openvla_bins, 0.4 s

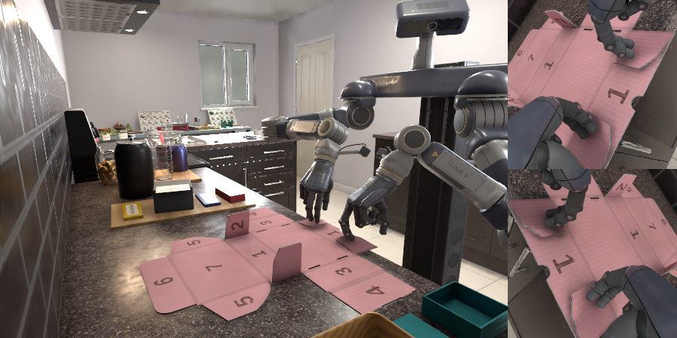R 188 122 908, 2 94 34, -54 30 -78, 62, tips 15 8 124, 24 86 126, 6 86 125, -10 40 66, -22 39 60. L 271 151 769, 13 98 15, 99 -13 -1, 62, tips 15 -8 124, 23 -85 125, 6 -86 125, -10 -40 66, -21 -39 60. Base. Camera 350, -2 -98 -22

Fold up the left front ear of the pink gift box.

132 105 113 118 131 136 130 128 132 128 126 114 128 128 119 128 128 128 128 128 128 128 108 104 116 131 136 129 105 128 118 128 128 139 128 128 138 128 128 128 128 128 128 128 128 128 128
